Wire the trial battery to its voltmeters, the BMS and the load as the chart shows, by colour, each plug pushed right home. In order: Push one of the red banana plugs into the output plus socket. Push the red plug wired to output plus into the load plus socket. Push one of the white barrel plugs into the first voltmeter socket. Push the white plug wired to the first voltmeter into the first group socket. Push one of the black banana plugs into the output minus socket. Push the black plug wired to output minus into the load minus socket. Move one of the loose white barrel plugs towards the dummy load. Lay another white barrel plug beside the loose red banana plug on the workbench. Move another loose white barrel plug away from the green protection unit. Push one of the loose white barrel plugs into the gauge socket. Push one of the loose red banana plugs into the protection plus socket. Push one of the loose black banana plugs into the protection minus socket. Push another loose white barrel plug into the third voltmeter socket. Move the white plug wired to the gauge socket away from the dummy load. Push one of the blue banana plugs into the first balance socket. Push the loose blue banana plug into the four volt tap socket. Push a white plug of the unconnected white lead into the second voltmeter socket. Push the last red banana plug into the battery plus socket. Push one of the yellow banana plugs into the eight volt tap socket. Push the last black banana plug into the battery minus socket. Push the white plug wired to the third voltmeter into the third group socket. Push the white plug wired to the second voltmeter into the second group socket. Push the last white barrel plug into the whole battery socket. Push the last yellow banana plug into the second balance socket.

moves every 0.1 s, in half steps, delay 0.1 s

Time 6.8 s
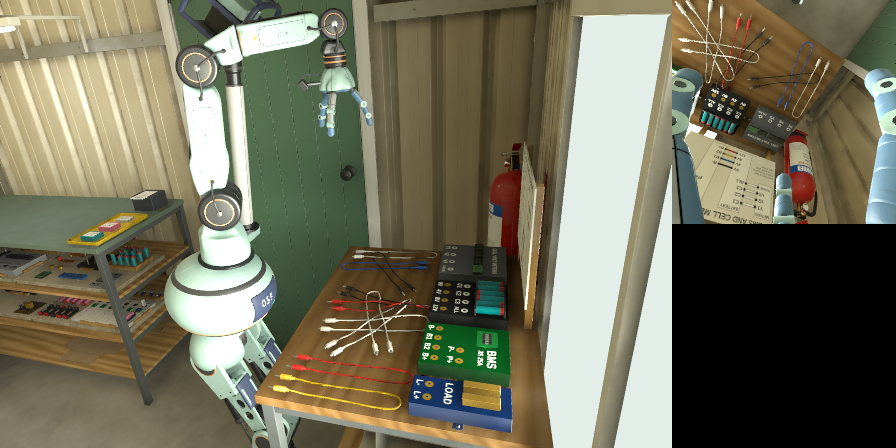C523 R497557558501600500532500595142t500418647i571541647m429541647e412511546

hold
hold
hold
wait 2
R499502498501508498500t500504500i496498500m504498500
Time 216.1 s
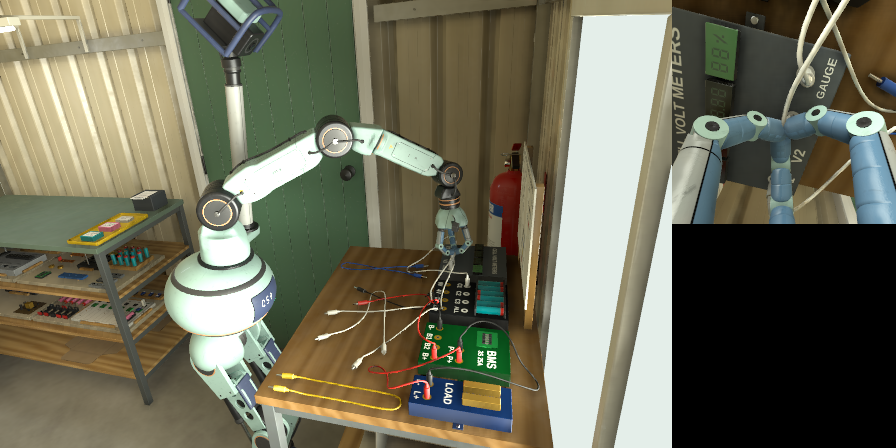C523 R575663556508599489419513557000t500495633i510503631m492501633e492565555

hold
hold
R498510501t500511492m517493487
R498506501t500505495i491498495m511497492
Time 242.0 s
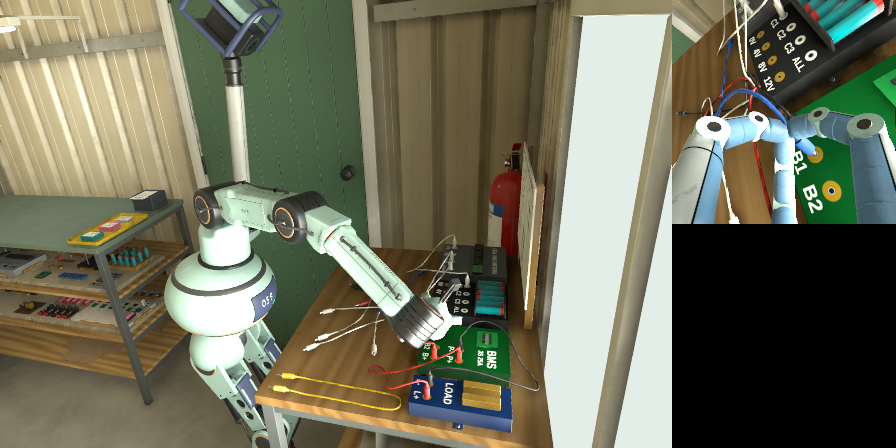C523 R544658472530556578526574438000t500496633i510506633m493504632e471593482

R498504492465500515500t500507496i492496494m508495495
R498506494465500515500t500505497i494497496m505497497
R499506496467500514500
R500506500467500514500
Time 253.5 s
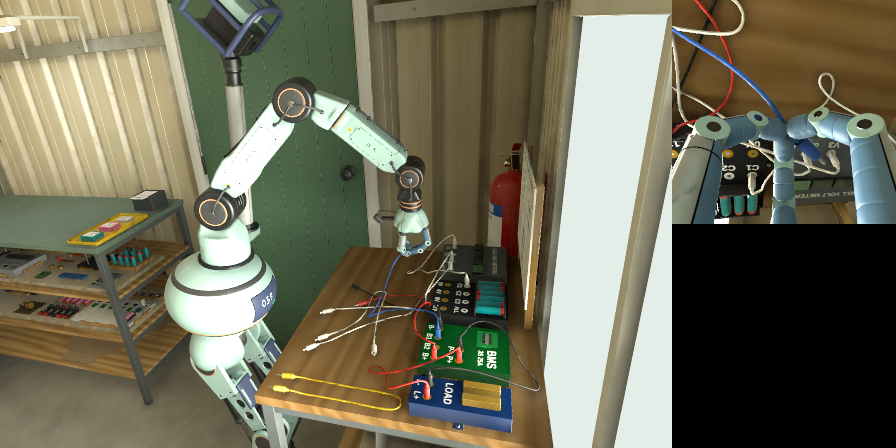C523 R540650539500599515570489571000t500495634i510506633m494503634e470536539

R511486488522560512500t500511491i487493490m515491488
R511488486523560514500t500512490i486492489m516490486
R513488486523558516500
R514490485523558516500
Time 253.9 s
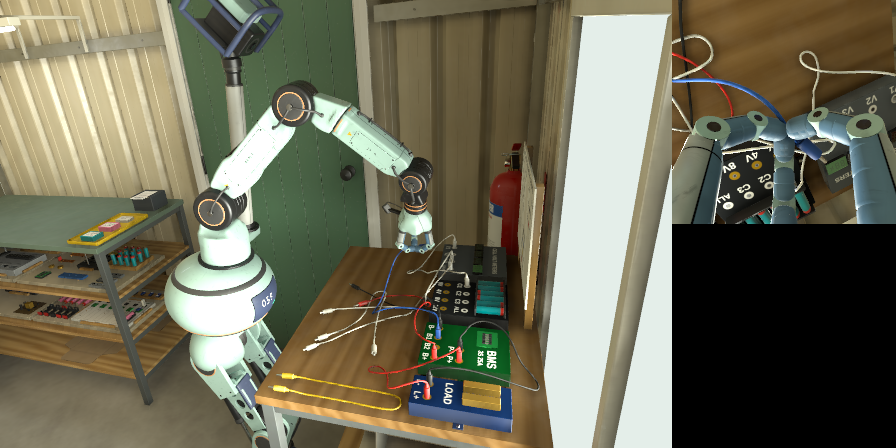C523 R543646536502594533596490524000t500495634i509505633m495503634e471539532

R513492486526556517500
R513492488527556519500
R515494487529556521500
R514496485529554521500
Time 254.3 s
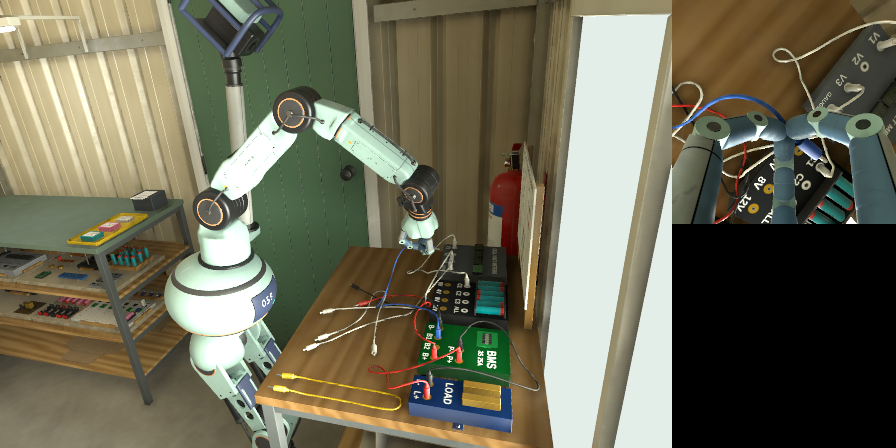C523 R546644534507587549598504480000t500495634i509505633m495503634e473542526

R514498483530552523500
R516500485532550524500
R516500485535548525500
R516502485535548527500
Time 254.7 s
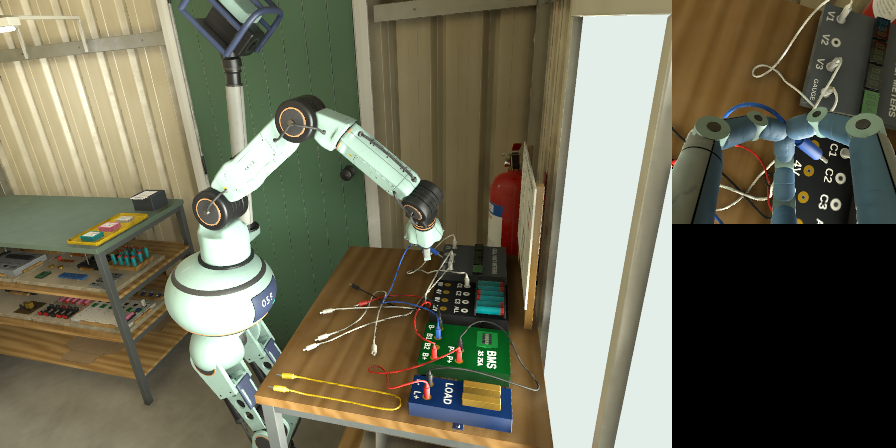C523 R549643531513577562583525451000t500495634i509505633m495503634e474546521

R518504484535546527500
R518506484538544529500
R518510484540542530500
R520514482540542530500
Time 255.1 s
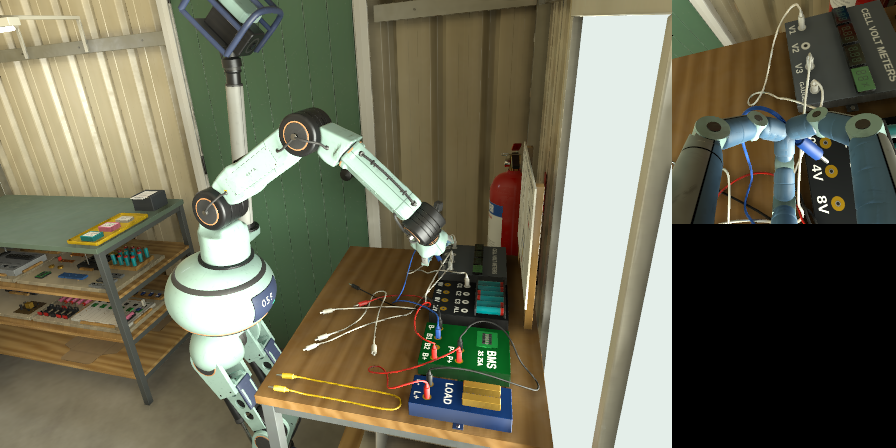C523 R554643528524560577549561438000t500495634i509505633m495503634e478556512

R520518484539536526500
R521522486536530525500
R521528487526522517500
R519532488515514510500
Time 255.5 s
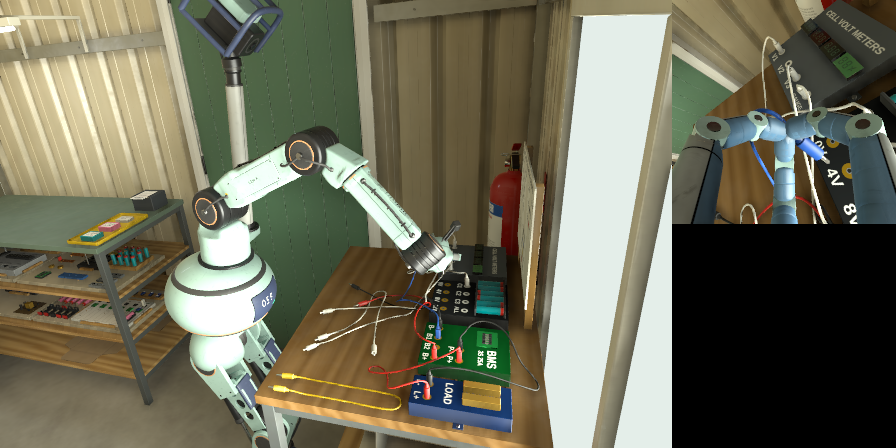C523 R559647525534543584520584449000t500495634i509505633m495504634e481566507

R514528492t500511492i488494491m514491489
R509522495t500508494i492496494m511493492
R506510498t500507495i493497495m509494493
hold
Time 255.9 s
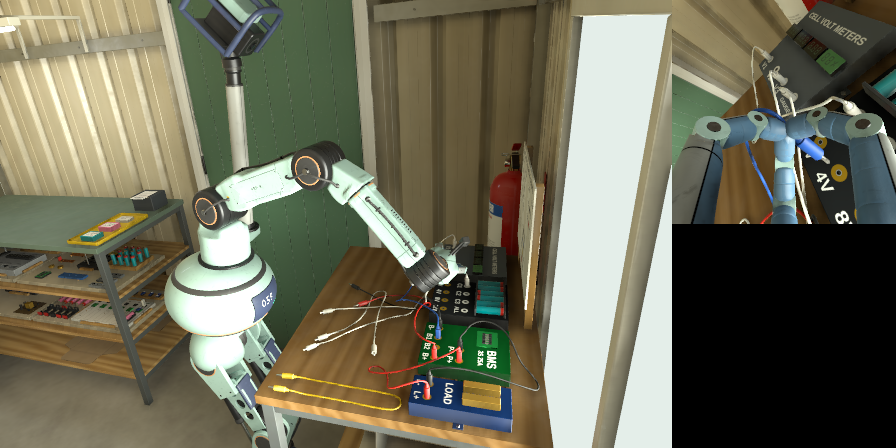C523 R562653523536540584515587453000t500495634i510505633m495503634e483572505

R500500500
Ri493497495
hold
hold
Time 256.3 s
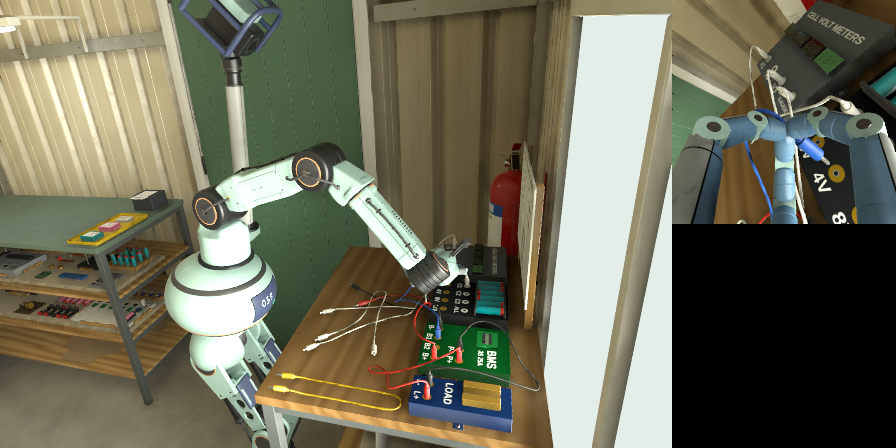C523 R562653523536540584515587452000t500495634i510505633m495504634e483571505

R496512495
R493522490
R494520493
R496514499
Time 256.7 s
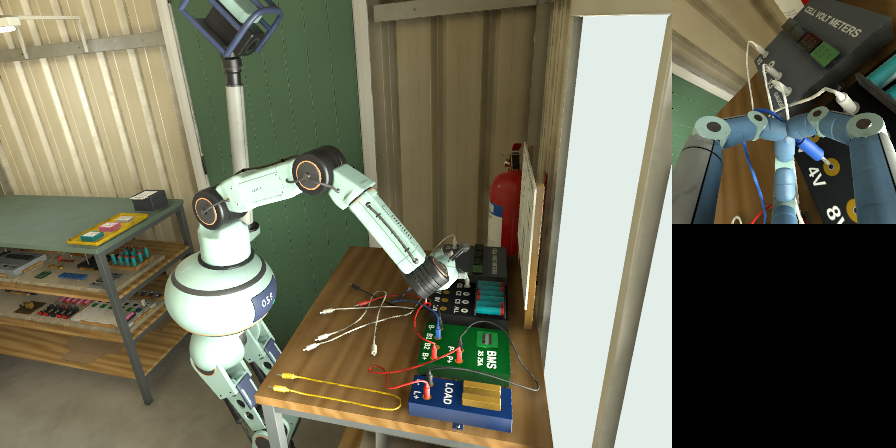C523 R561656522536540584515587452000t500495634i510505633m495504634e483573504

R497512503
R499510504
R499510504
R499508502
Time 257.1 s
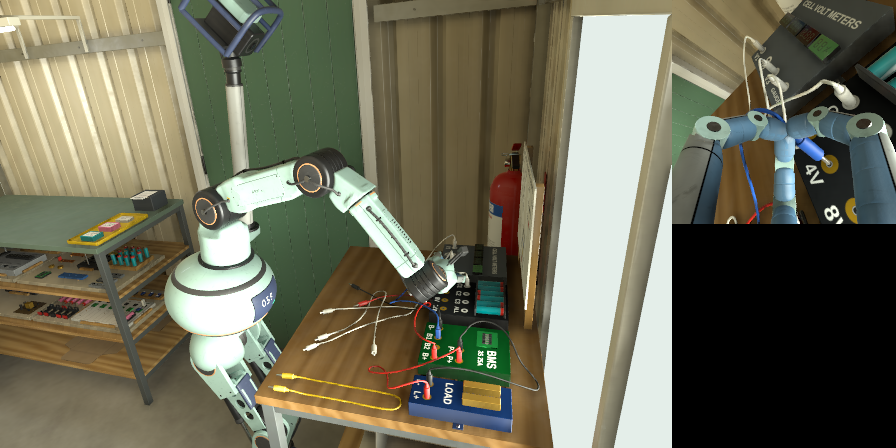C523 R560659522536540584515587452000t500495634i510505633m495504634e483575504

R499504496
R497500490498500501500
R498498486487500506500i492496495m510494493
R498498486476500511500t500506496i494498497m508495495
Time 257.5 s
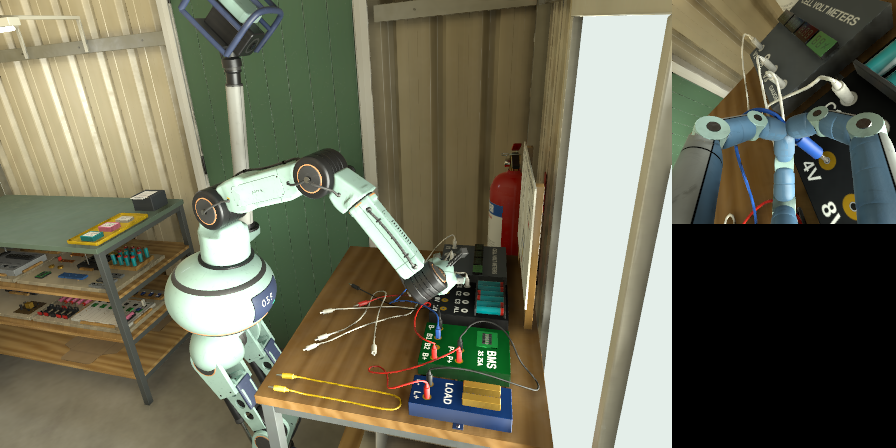C523 R560659521535544583514585449000t500494634i510504633m494503634e483573504

R499502488470500513500
R499504490467500514500i494498496
R497506490467500516500
R498506492467500516500t500507495
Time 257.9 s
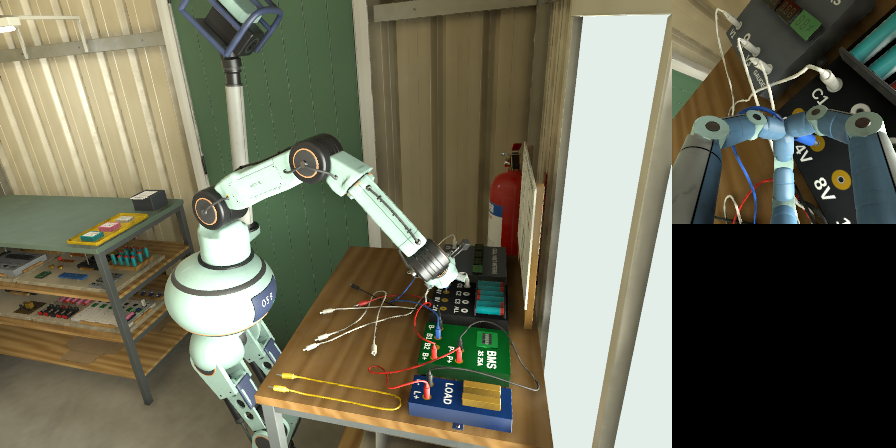C523 R559659518530565570506572431000t500493635i511503633m494503634e481565509

R499508496467500514500
R500508500465500515500
R501508502465500517500
R501508502467500516500
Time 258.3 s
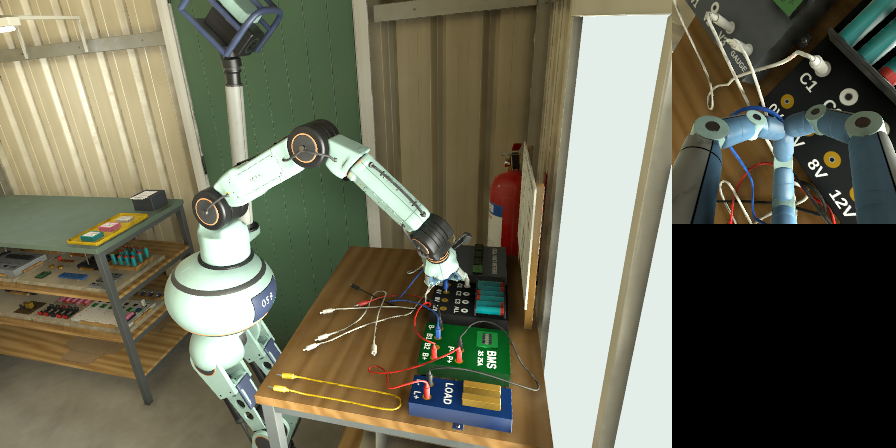C523 R559659517524581554500556417000t500494634i511502633m494502634e481559514

R501508502467500516500
R501506504467500514500i493500496m509496494
R501506504467500514500i493500497m508496495
R501506504467500516500
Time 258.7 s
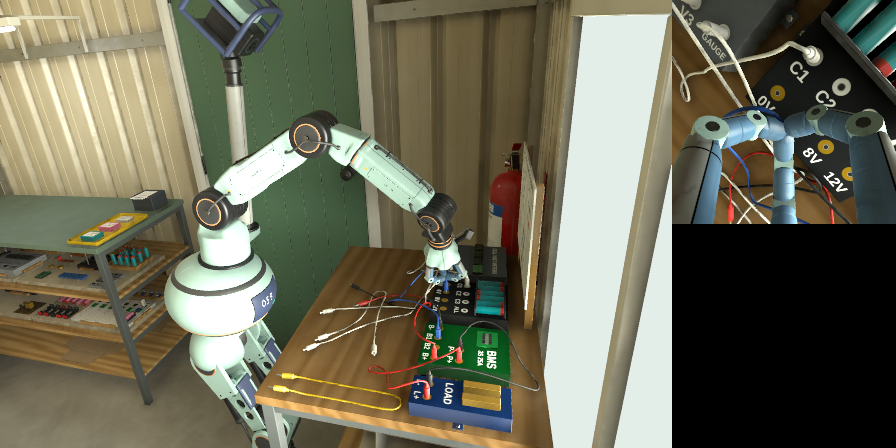C523 R559660517513594530495531405000t500494634i511503632m495503634e482555523

R501506502470500513500
R501508502476494509500
R498512501485472506500
R497514497493450504500
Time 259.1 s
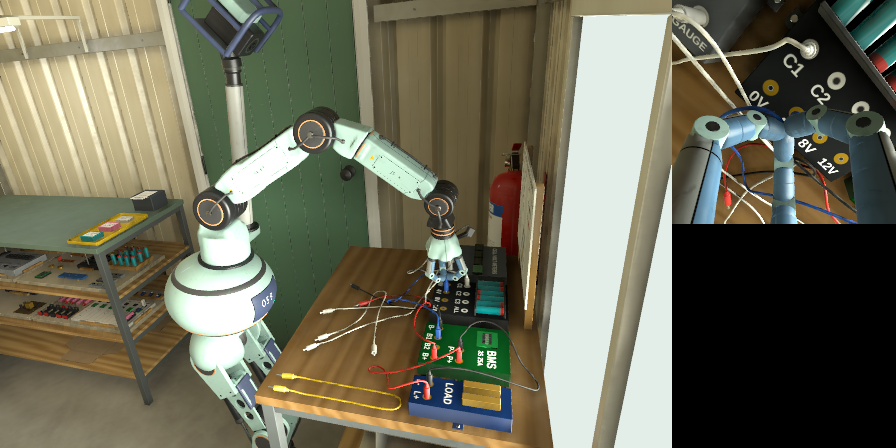C523 R559661517506599515498515401000t500494634i511503632m495503634e483554527

R497516497498438501500
R497520497500436500500m509495494
R497520497501436502500t500508495i492499496
R497522497501436502500i492498496m510495493
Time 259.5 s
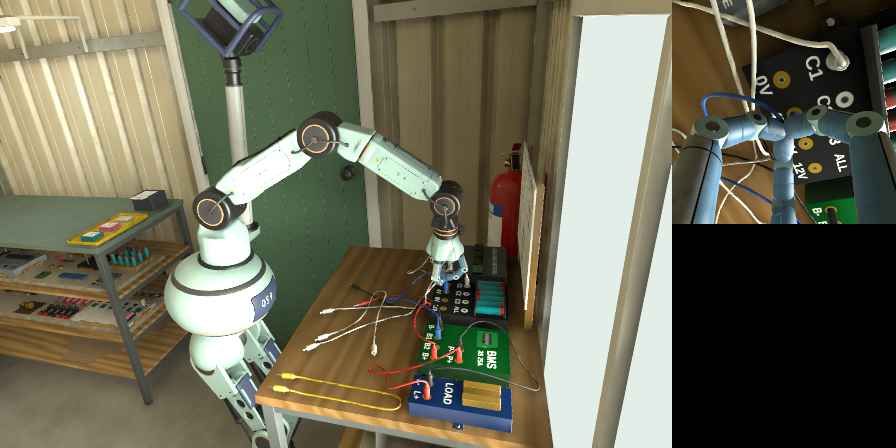C523 R558662516500599514541513410000t500494634i511503632m494502634e485557528

R499522496501436502500t500509494i491498496m511494492
R499524496501436502500i491498496m512494492
R499522498501436502500t500510493i490497495m513494491
R499520496500440500500m513494491
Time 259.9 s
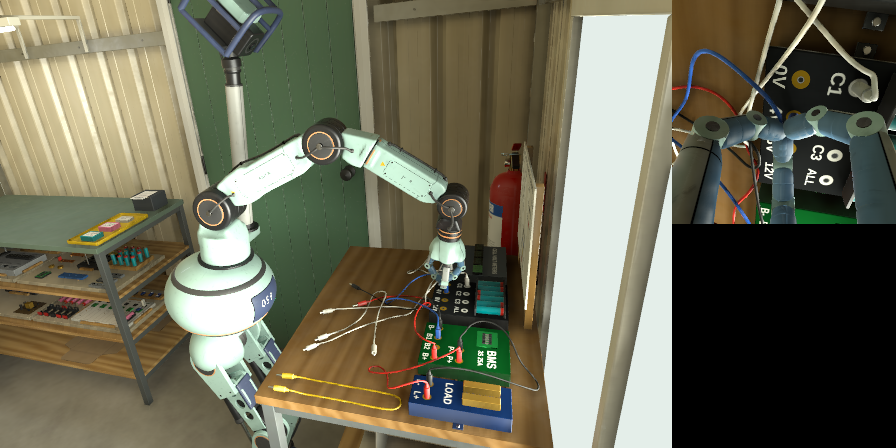C523 R558663515492599511582513444000t500494634i510503630m494502633e488562528

R499522498500464500500t500511493i489496495m514493490
R500520500501486502500t500509494i491497496m512494492
R500520500
hold
